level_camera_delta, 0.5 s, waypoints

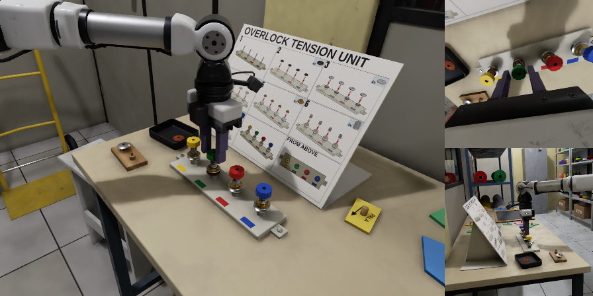R -9 339 519, 0 100 0, 62 -1 -78, 38. Camera 417, 1 54 84, 100 -3 0

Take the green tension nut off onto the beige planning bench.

R500500500500522500484
